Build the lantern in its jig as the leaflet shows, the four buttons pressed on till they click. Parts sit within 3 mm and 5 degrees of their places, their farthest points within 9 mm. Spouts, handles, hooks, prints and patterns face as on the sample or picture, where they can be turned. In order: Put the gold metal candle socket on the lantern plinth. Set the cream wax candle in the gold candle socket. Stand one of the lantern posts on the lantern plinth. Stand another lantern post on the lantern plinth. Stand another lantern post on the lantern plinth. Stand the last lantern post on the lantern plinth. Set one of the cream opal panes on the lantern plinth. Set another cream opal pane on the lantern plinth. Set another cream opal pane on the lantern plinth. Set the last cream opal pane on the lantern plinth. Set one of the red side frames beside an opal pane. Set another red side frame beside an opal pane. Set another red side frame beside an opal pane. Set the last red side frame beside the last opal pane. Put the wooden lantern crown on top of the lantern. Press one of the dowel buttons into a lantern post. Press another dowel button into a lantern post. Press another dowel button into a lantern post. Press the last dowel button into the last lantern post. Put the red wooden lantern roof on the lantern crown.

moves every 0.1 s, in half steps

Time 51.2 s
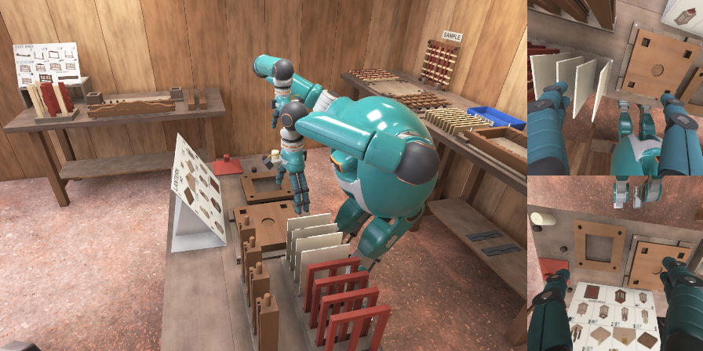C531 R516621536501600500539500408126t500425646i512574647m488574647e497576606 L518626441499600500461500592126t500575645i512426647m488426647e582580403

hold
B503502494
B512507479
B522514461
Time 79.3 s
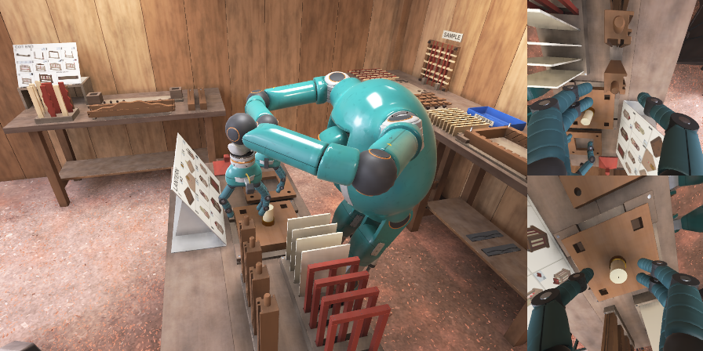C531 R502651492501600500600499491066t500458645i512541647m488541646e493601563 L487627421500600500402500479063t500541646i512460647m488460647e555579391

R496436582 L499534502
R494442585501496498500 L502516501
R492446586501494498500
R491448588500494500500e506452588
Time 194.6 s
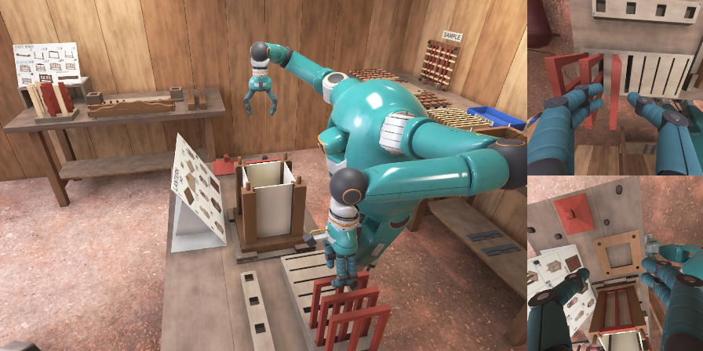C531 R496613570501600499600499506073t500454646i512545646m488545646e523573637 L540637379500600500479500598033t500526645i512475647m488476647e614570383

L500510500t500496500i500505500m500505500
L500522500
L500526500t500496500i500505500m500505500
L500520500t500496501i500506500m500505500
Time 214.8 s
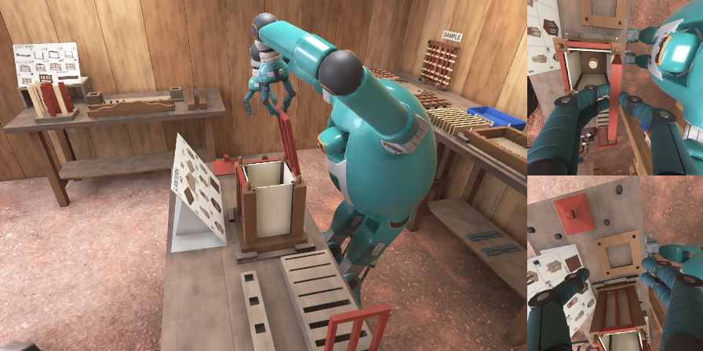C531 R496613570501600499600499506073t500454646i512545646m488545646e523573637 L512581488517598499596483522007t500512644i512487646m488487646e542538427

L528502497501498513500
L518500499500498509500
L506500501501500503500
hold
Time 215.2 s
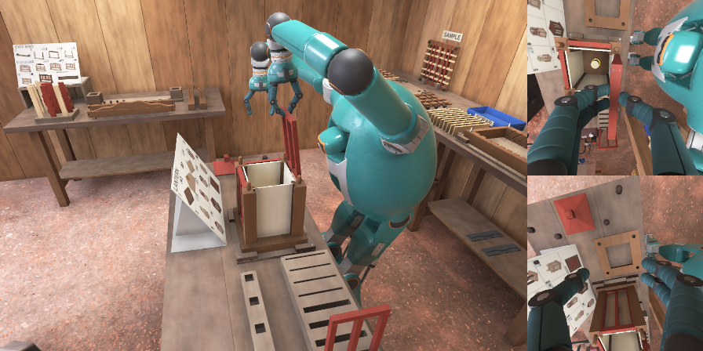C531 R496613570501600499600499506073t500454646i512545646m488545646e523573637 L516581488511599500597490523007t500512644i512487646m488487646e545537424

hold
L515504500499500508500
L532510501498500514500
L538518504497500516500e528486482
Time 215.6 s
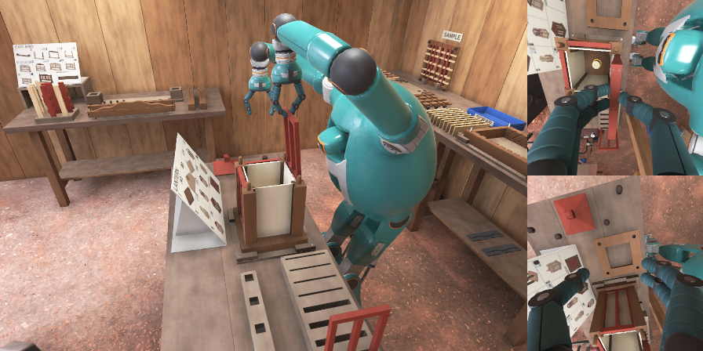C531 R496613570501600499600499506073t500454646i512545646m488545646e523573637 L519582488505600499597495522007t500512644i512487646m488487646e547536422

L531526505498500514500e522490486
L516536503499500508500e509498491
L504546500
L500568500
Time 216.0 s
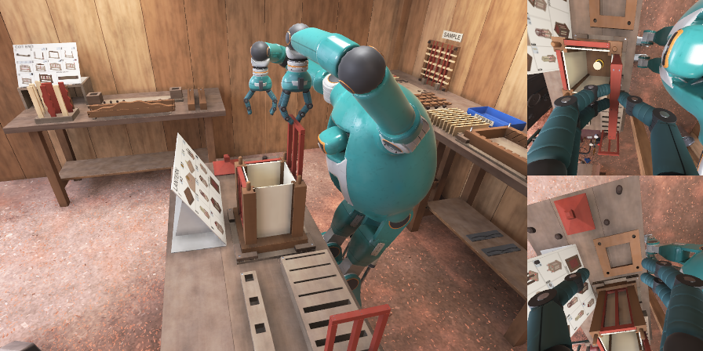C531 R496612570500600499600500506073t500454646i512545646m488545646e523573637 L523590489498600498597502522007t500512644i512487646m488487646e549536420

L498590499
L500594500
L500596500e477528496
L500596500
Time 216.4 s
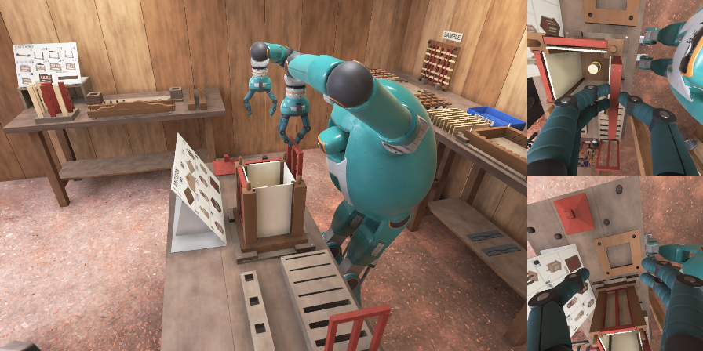C531 R496613570501600499600499506073t500454646i512545646m488545646e523573637 L523610489499600498597502522007t500512644i512487646m488487646e544543419

L500590500
L500572500
L500552500
L500536500
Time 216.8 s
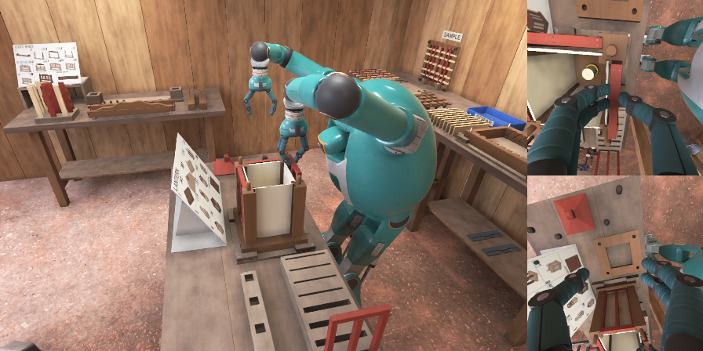C531 R496613570501600499600499506073t500454646i512545646m488545646e523573637 L523626489499600498598501522007t500512644i512487646m488487646e538549419

L500524500
L502512501
L500504500e502494501
hold
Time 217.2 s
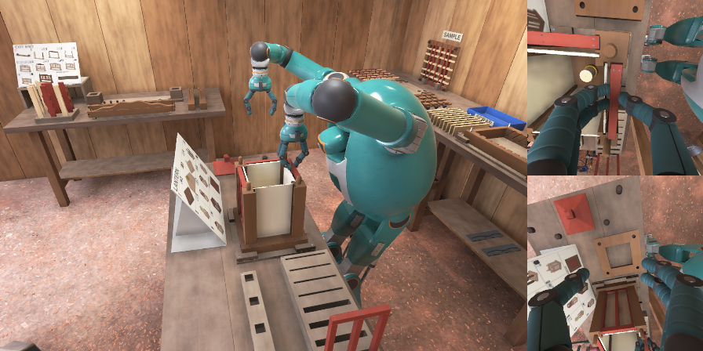C531 R496613570501600499600499506073t500454646i512545646m488545646e523573637 L523630489499600498598501522007t500512644i512487646m488487646e537550420

hold
L500498500t500479490i500518492m500519492
L500494500t500493497i500506498m500507498
L500482500t500501500i500499500m500499500
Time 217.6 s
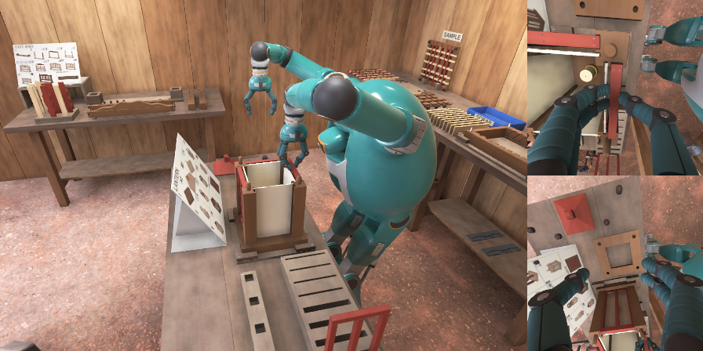C531 R496613570501600499600499506073t500454646i512545646m488545646e523573637 L523629489499600498598501522008t500513645i512487646m488487646e538550420

L501468498t500502500i500498500m500498500
L501456492500496500500t500503500i500497500m500497500
L502450477500490500500t500503500i500496500m500496500
L503462444500482500500t500510500i500491500m500491500
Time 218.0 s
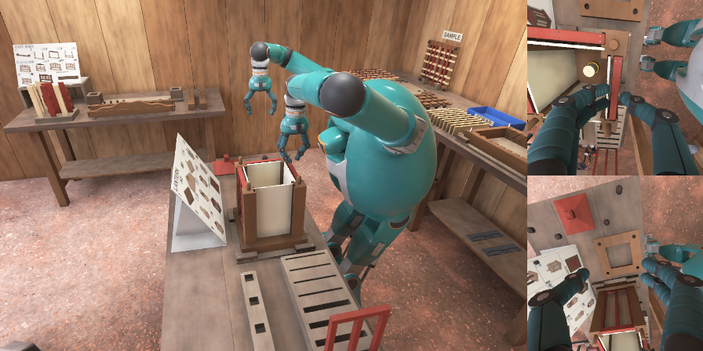C531 R496613570501600499600499506073t500454646i512545646m488545646e523573637 L523622488499600498597502524014t500515645i512485646m488484646e542547417

L506478413500472500500i500491500e568498428
L508486396500466500500t500508500e581504423
L508484394500466500500m500497500
L510488395499466497500m500498500
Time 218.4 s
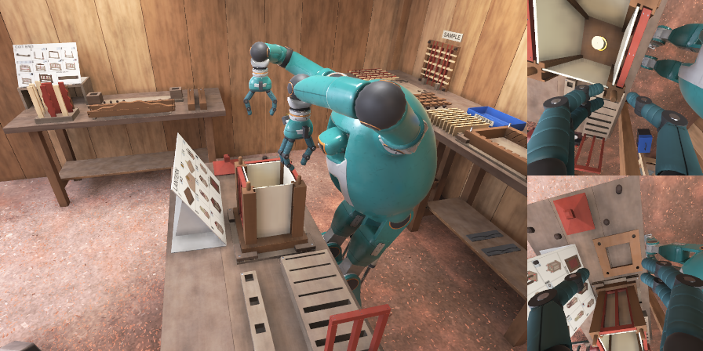C531 R496613570501600499600499506073t500454646i512545646m488545646e523574637 L525617466499600498588501547032t500525645i512476646m488476646e558549401

L508482394500466500500
L511490393498464499500e589522448
L515494395498464499500
L516496397500464500500
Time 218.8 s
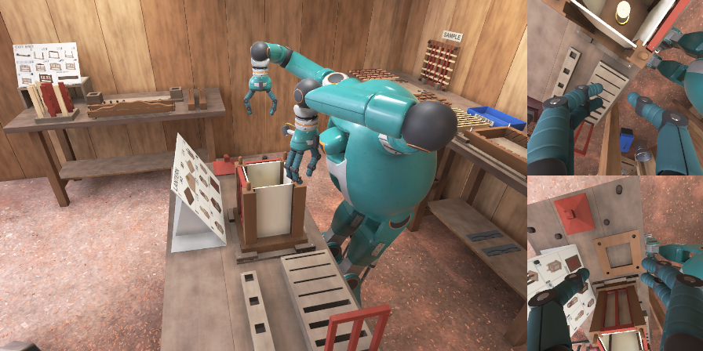C531 R496613570500600499600500506073t500454646i512545646m488545646e523573637 L527614446500600498575501566033t500526645i512475646m488475646e578554389

L520504397500466500500
L523508396498468499500
L527512396498466499500
L530516399500466500500
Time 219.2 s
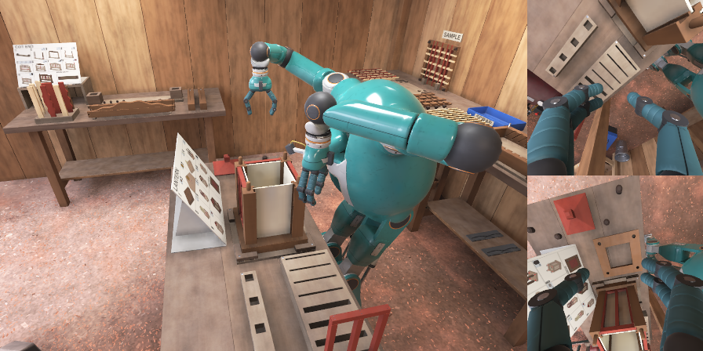C531 R496613570501600499600499506073t500454646i512545646m488545646e523573637 L532615421500600499553501585034t500526645i512475646m488475646e596562383

L534522401500466500500
L532526400498466499500
L529526401498466499500
L525526401500466500500
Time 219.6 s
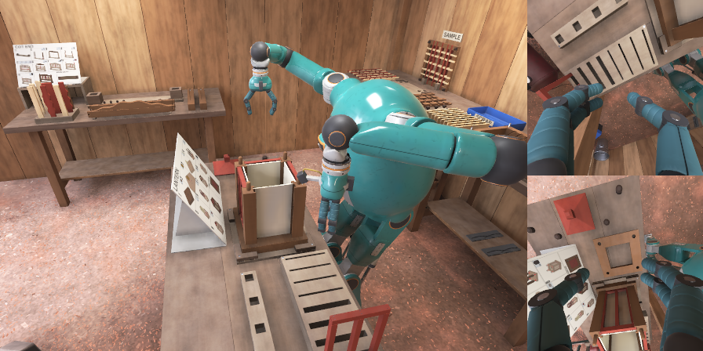C531 R496613570501600499600499506073t500454646i512545646m488545646e523573637 L539620399501600499530500595034t500526645i512475646m488475646e612568383

L521528400499466502500e538518504
L516528397497466501500e523516502
L511528398497466501500
L509530397500466500500
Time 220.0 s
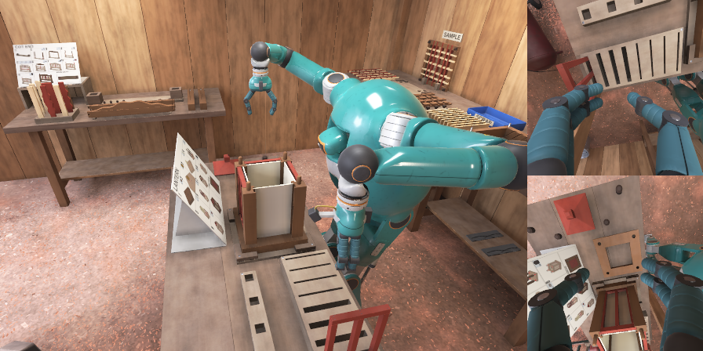C531 R496613570501600499600499506073t500454646i512545646m488545646e523573637 L543627377500600500504500600034t500526645i512475646m488475646e617570384

L506528400500468500500
L504528409498470499500
L503528425497474501500
L501530454499482502500
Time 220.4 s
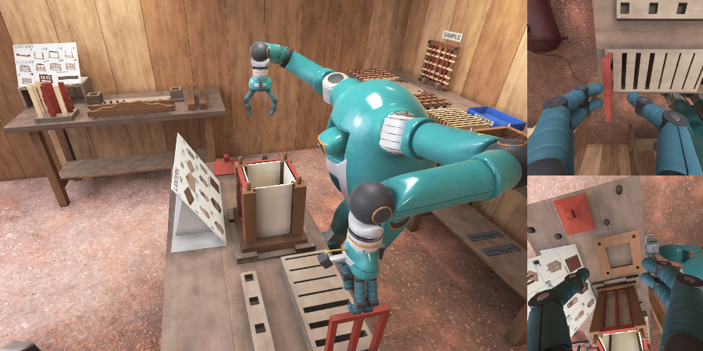C531 R496613570501600499600499506073t500454646i512545646m488545646e523573637 L544633358500600500482500598034t500526645i512475646m488475646e614569383

L500530485
L500518500
hold
hold
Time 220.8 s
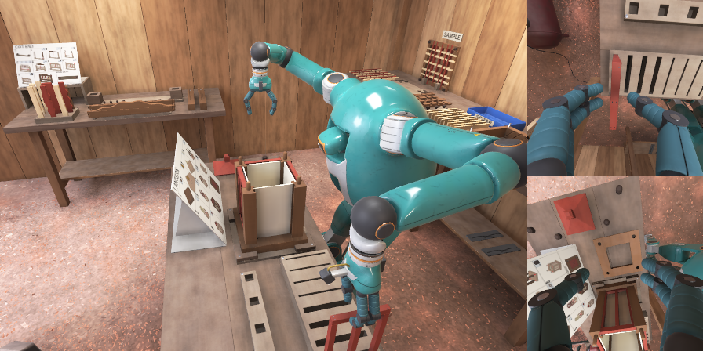C531 R496613570501600499600499506073t500454646i512545646m488545646e523573637 L545637356500600500479500598034t500526645i512475646m488475646e614569383

hold
hold
L500510500t500496500i500504500m500504500
L500522500
L500524500i500504500m500504500
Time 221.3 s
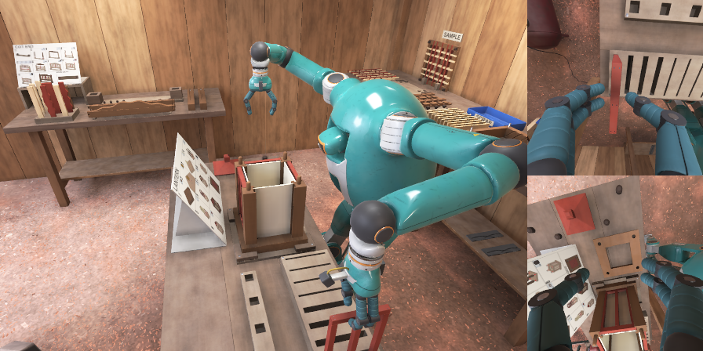C531 R496613570501600499600499506073t500454646i512545646m488545646e523573637 L545640356500600500479500598027t500523645i512478646m488478646e613569383

L500520500t500496500i500504500m500504500
L500512500i500504500m500504500
Lt500496500i500504500m500504500
Lt500496500i500504500m500504500
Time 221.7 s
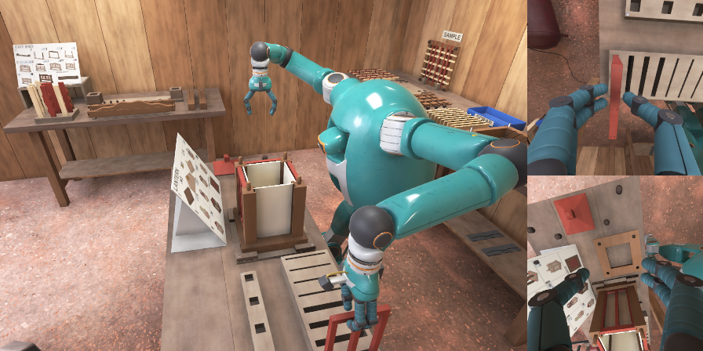C531 R496613570501600499600499506073t500454646i512545646m488545646e523573637 L545642356500600500479500598019t500519645i512482646m488482646e613569383

L500500500i500504500m500504500
Lt500496500i500504500m500504500
Li500504500m500504500
Lt500496500i500504500m500504500
Lt500501500i500504500m500505500
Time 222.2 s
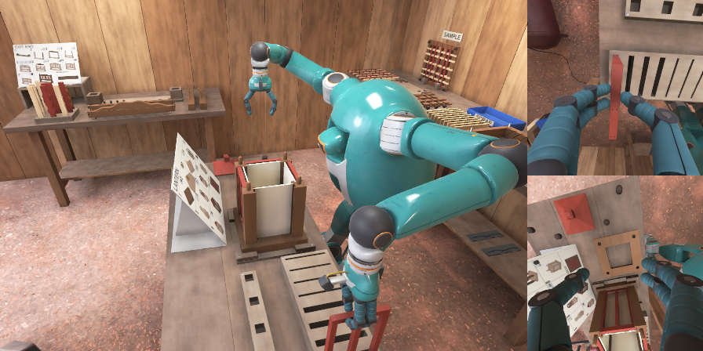C531 R496613570501600499600499506073t500454646i512545646m488545646e523573637 L545642356500600500479500598011t500515645i512487647m488486647e613569383

Lt500495498i500504498m500504498
Lt500483492i500513494m500513494
Lt500471484i500520490m500520490
Lt500470482i500521489m500522489
Li500522489
Lt500472483m500523489
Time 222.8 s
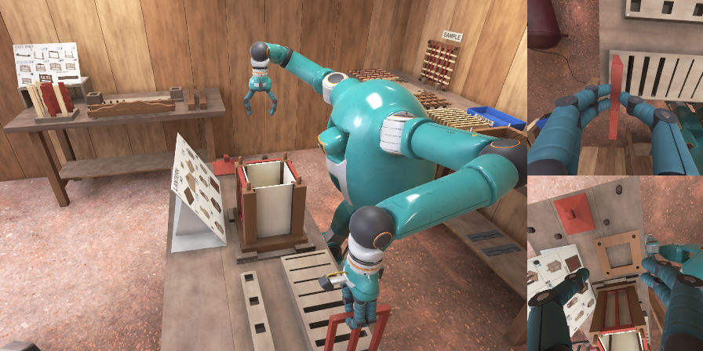C531 R496613570501600499600499506073t500454646i512545646m488545646e523573637 L545642356500600500479500598007t500513644i512488646m488488646e613569383

hold
hold
L499486502
L499468502
L500450500
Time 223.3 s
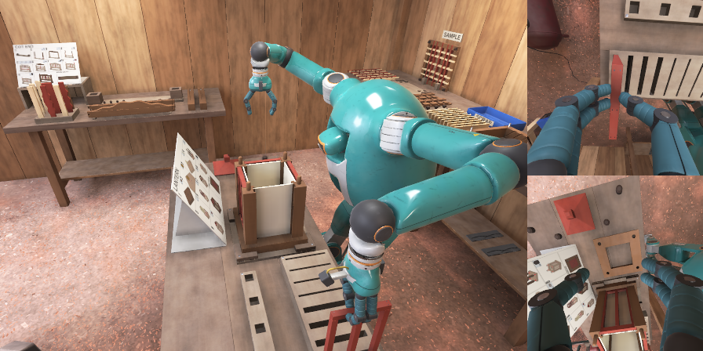C531 R496613570501600499600499506073t500454646i512545646m488545646e523573637 L544639356500600500479500598007t500513644i512488646m488488646e613569383

L498440504
L486434522
L474434543504498500500
L466432557507500499500
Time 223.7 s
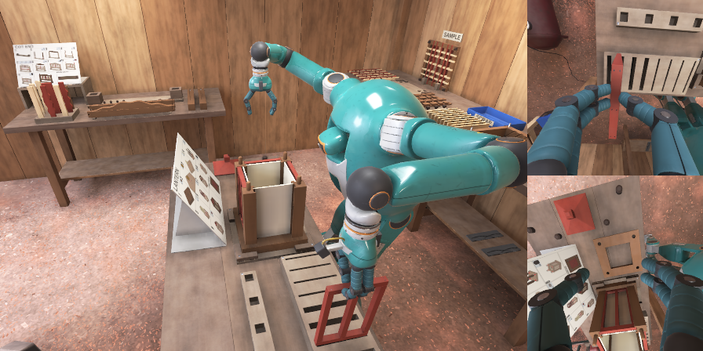C531 R496613570501600499600499506073t500454646i512545646m488545646e523573637 L541623362500600502478498598007t500513644i512488646m488488646e613568383

L461430561505500498500
L460430565504500500500
L461430566506500501500
L462432569507500499500
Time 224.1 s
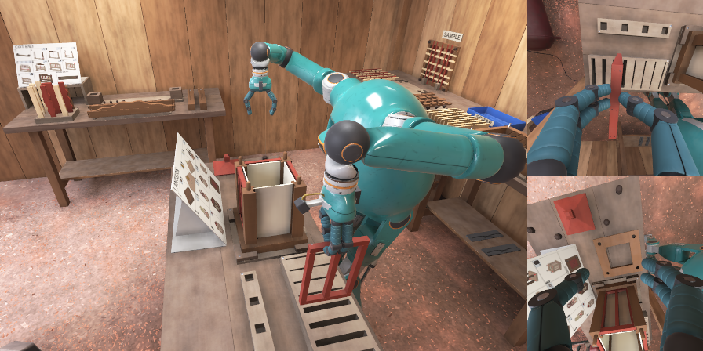C531 R496613570501600499600499506073t500454646i512545646m488545646e523573637 L533610374500600505478495598007t500513644i512488646m488488646e606566383

L462436570507500499500
L462438575507500499500e455476506
L464440576506500501500e456472509
L466442579506500501500e456470511
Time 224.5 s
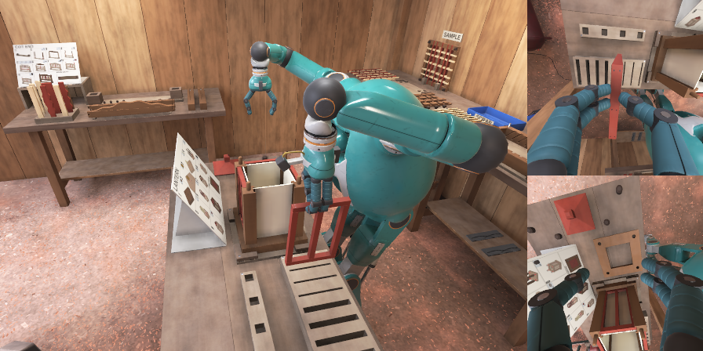C531 R496613570500600499600500506073t500454646i512545646m488545646e523573637 L525596390500600509478491597007t500513644i512488646m488488646e597561384

L467450582507500499500
L468450586507500499500
L469456587507500499500
L470456590506500501500
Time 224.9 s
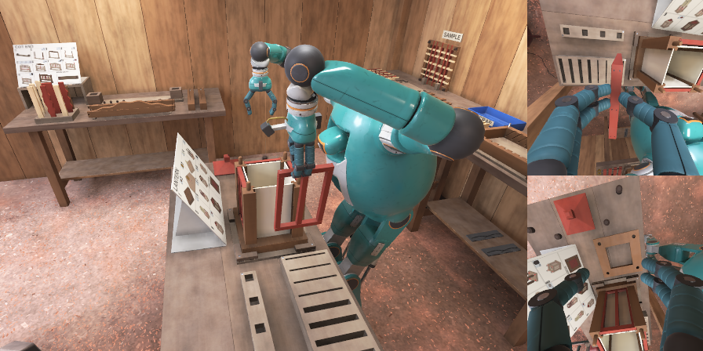C531 R496613570501600499600499506073t500454646i512545646m488545646e523573637 L519586409501599514478487597007t500513644i512488646m488488646e586555387

L470458590506500501500e456468524
L469460589506500501500e452466529
L466460590507500499500e446468533
L461464590507500499500e444470536
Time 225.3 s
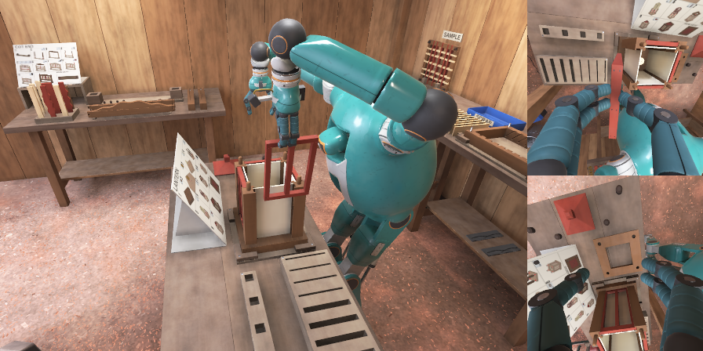C531 R496613570500600499600500506073t500454646i512545646m488545646e523573637 L511576431501598518478482596007t500513644i512488646m488488646e575549393

L459470585506500501500t500473485i500523489m500524488e447470540
L465486572
L473502554504502500500
L485518528
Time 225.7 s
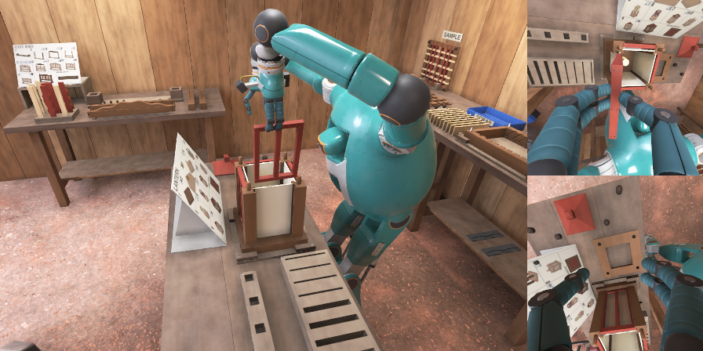C531 R496613570501600499600499506073t500454646i512545646m488545646e523573637 L504574444501598521479480596007t500513644i512488646m488488646e565544400

L495526506502500501500
L501518498
hold
hold
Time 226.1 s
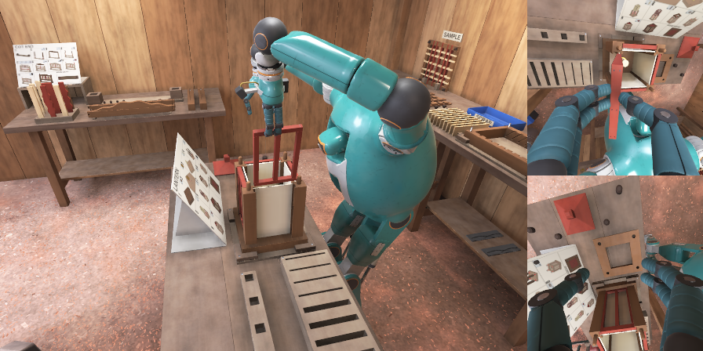C531 R496613570501600499600500506073t500454646i512545646m488545646e523573637 L504577445500598522479479595007t500513644i512488646m488488646e565545399

hold
hold
hold
hold
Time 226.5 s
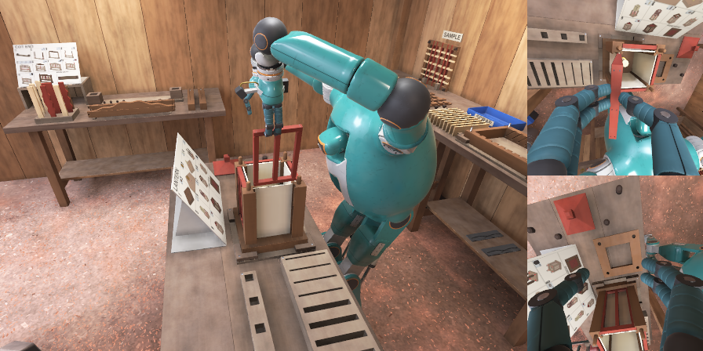C531 R496613570501600499600499506073t500454646i512545646m488545646e523573637 L504577445500598522479479595007t500513644i512488646m488488646e565545399

L498504499496500498500
L498510499493500497500
L497512501
L500510500
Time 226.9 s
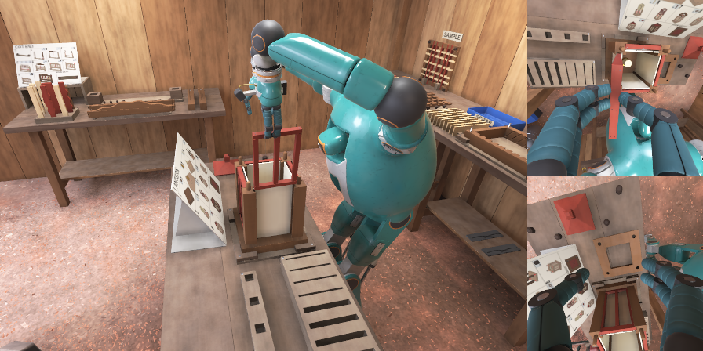C531 R496613570501600499600499506073t500454646i512545646m488545646e523573637 L503579445502598518479482596007t500513644i512488646m488488646e564545399

L500508500
L501506498
L499502497
L497500497
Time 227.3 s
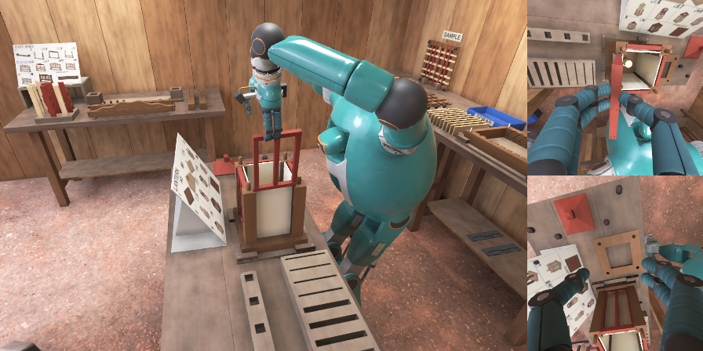C531 R496613570501600499600499506073t500454646i512545646m488545646e523573637 L503580444502598519479482596007t500513644i512488646m488488646e564546399

L497500497
L497500497
L499500506496500500500
L501502518488500501500
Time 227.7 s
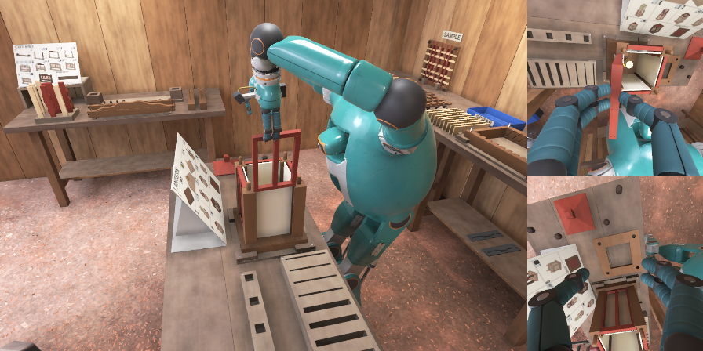C531 R496613570501600499600499506073t500454646i512545646m488545646e523573637 L503581444502598517479483596007t500513644i512488646m488488646e564546399

L503502528486498502500
L502502529487498501500
L501500518491500500500
L499500506
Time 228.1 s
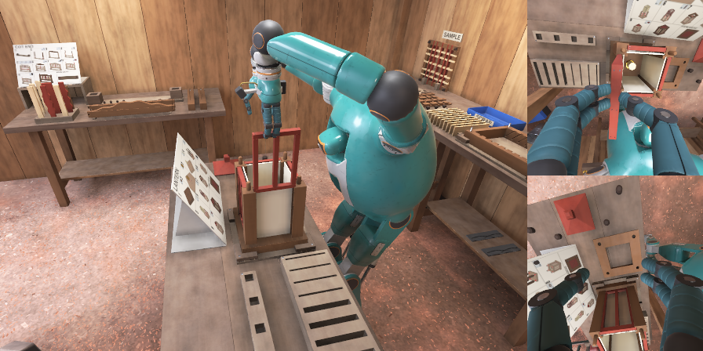C531 R496613570501600499600499506073t500454646i512545646m488545646e523573637 L503581449501600508478492597007t500513644i512488646m488488646e561543403

hold
hold
L499504517492500499500
L499510532486500498500i500523488m500524487e477480531
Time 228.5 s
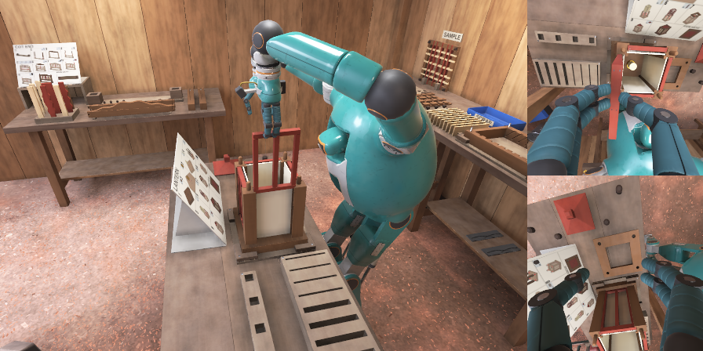C531 R496613570501600499600499506073t500454646i512545646m488545646e523573637 L503582450501600506478494597007t500513644i512488646m488488646e560543404

L496518538484500497500
L495524531486500498500
L497536516490502498500
L500548504
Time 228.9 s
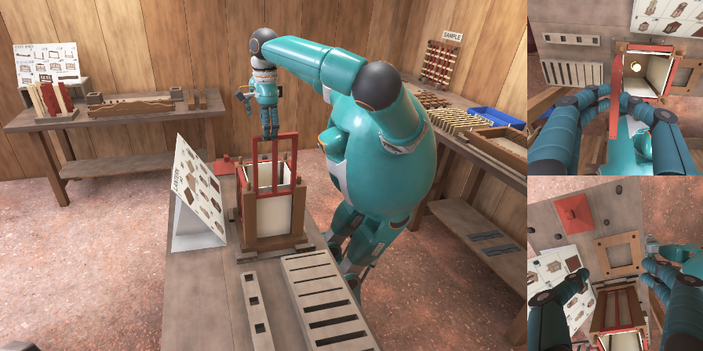C531 R496613570501600499600499506073t500454646i512545646m488545646e523573637 L502587457503600495479505598007t500513644i512488646m488488646e555540409

L500568500
L500586500
L500594500e493524486
L500596500
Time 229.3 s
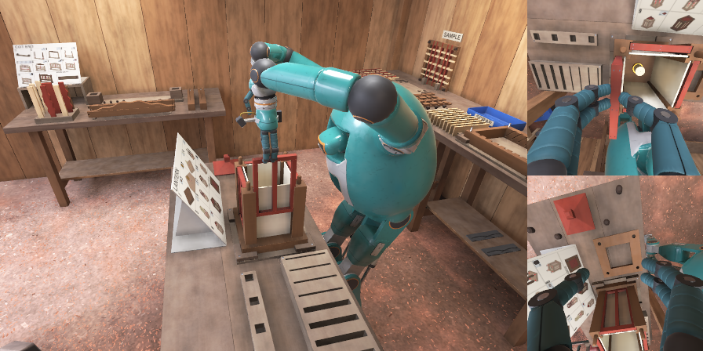C531 R496613570501600499600499506073t500454646i512545646m488545646e523573637 L502607457503600495479505598007t500513644i512488646m488488646e553546406

L500594500
L500590500
L500572500
L500550500
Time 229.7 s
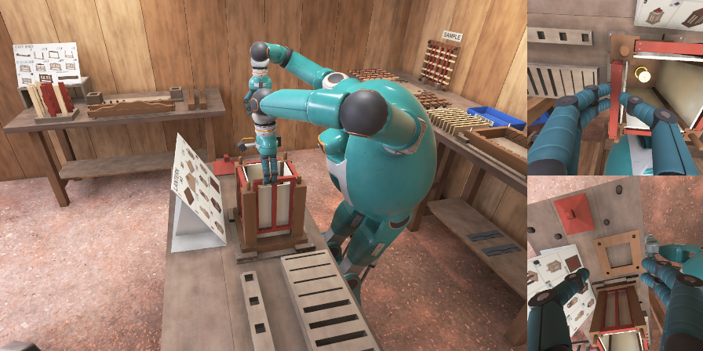C531 R496613570501600499600499506073t500454646i512545646m488545646e523573637 L502624457503600496479505598007t500513644i512488646m488488646e550552405

L500534500
L502524501
L502514501
L500504500
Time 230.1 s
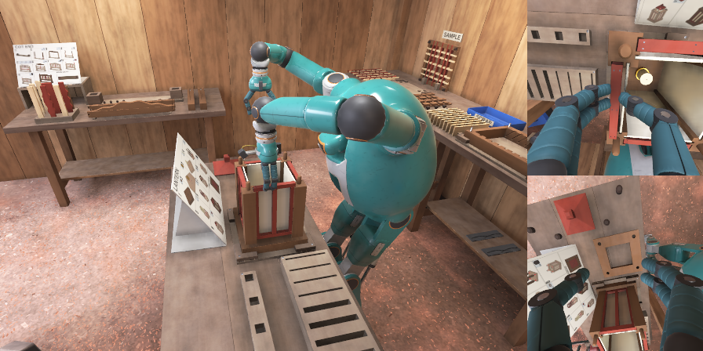C531 R496613570501600499600499506073t500454646i512545646m488545646e523573637 L502629457503600496479505598007t500513644i512488646m488488646e548555404

hold
hold
R500510496 L500498500t500480490i500518492m500519491
R500522491500498500500 L500494500t500493497i500506497m500507497
R495544482500496500500 L500482500t500501500i500499500m500499500
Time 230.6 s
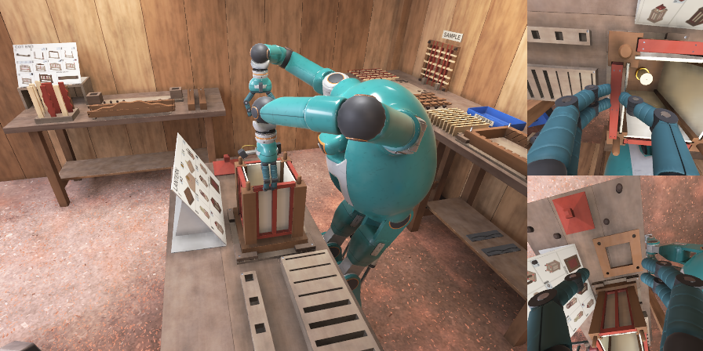C531 R496614569501600499600499506073t500454646i512545646m488545646e522574636 L502629457503600496479505598008t500513644i512488646m488488646e548555404

R487564475500496500500 L501466498t500502500i500498500m500498500e509482504
R479580469500496500500 L501454492t500503500i500497500m500497500e519476497
R475586467500494500500 L507446479t500503500i500496500m500496500
R474590464500492500500 L519452449502498501500t500513500i500487500m500487500
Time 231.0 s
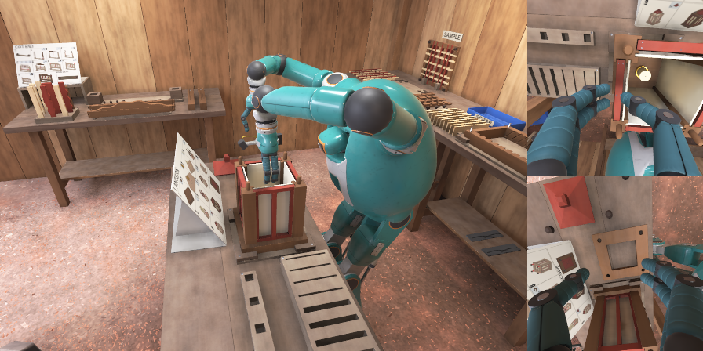C531 R492631563501600500600499510073t500454646i512545646m488545646e516582632 L503620455503600496479505598015t500517644i512485646m488485646e552551403

R473590463499492502500 L527460420t500517501i500483500m500482500
R473590463499494502500 L534468406502500501500i500485500
R473590463499494502500 L537470403m500491500
R474590464500494500500 L539474404502500501500
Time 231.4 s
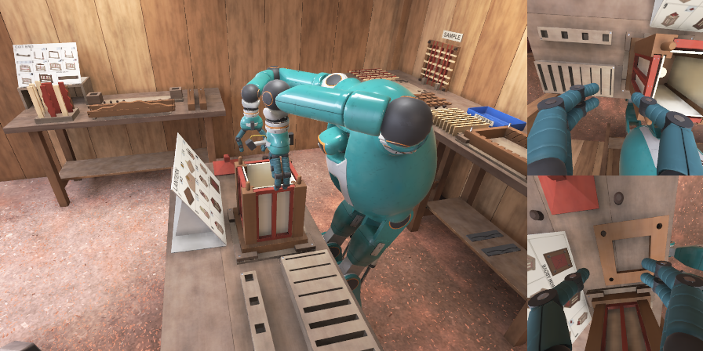C531 R486651555501600499599499515073t500454646i512545646m488545646e509594626 L510612436502600497479503598047t500533645i512469646m488468646e568553393

R476590465500494500500e477548463 L543478405502500501500e584516464
R479592469499494502500 L547486405t500501500e586518469
R486592474499494502500 L554492406500500500500e585526472
R492588483500496500500 L555500407502500501500e583534476
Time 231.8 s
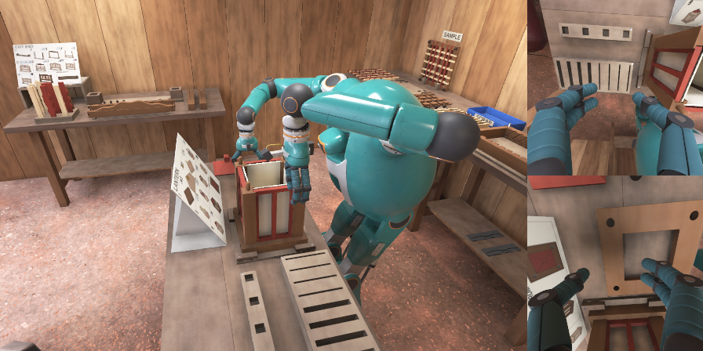C531 R482671548502600499598499519073t500454646i512545646m488545646e505605618 L520609415501600499478502598049t500534645i512467646m488468646e587558386

R495574491501496503500 L556502409
R499558497 L552512418
R500536500 L547516431500500500500
R500516500 L532516453
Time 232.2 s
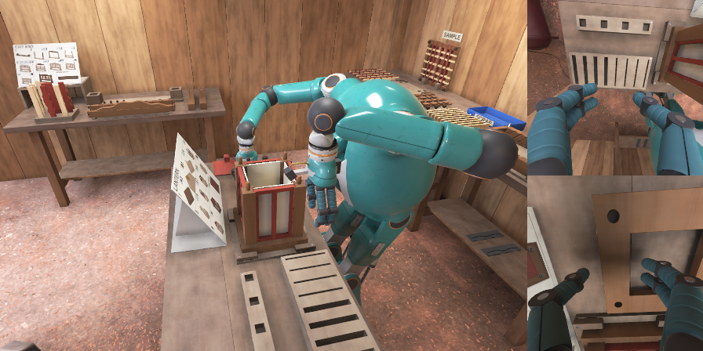C531 R481683547501600500598499521073t500454646i512545646m488545646e505612616 L531610398500600500479500598049t500534645i512467646m488468646e603565383

L518516471
L506510487500500500500
L502504496
hold
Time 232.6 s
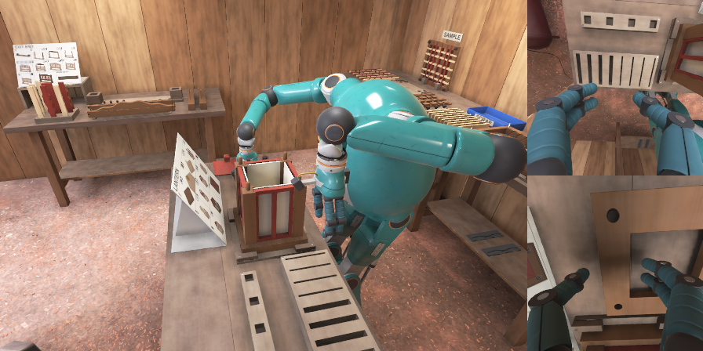C531 R481684547501600500598500521073t500454646i512545646m488545646e505612616 L534613394500600500479500598049t500534645i512467646m488468646e607566383

hold
R500512500t500508500i500491500m500491500
R500526500t500512500i500488500m500487500
R500532500t500512500i500488500
R501526498t500512500i500488500m500488500
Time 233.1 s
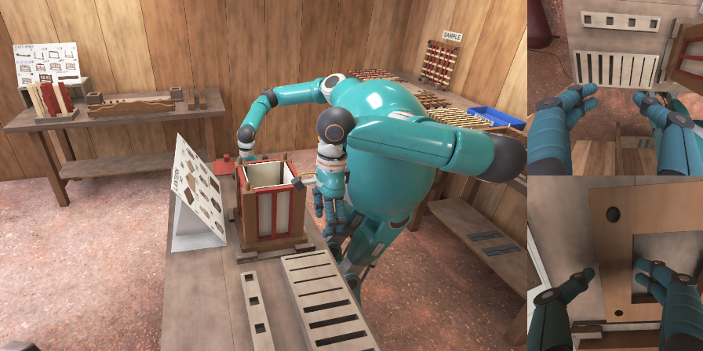C531 R481687547500600500598500521057t500462646i512537646m488536646e505614615 L534613394500600500479500598049t500534645i512467646m488468646e607566383

R501516498t500501500i500499500m500499500
Rt500509498i500493499m500493499
Rt500521493i500485496m500485496
Rt500532487i500475493m500475493
